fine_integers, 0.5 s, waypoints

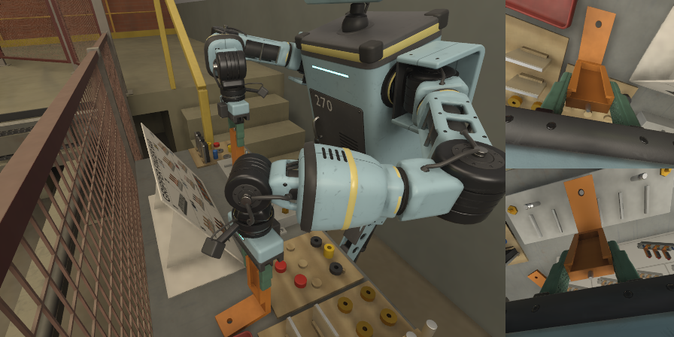R 429 -23 205, 0 0 -100, -1 100 0, 50. L 537 361 108, -1 0 -100, 13 -99 0, 50. Base. Camera 660 674 546, -32 -79 -52, -92 39 -4
42884,-2250,20495,92,-31411,17,4993,53708,36090,10752,-31329,-2001,175,4994,0,0,0

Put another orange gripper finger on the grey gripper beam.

42868,-2287,17509,93,-31408,14,3987,53663,36072,10754,-31334,-1994,161,3992,-17,12,0
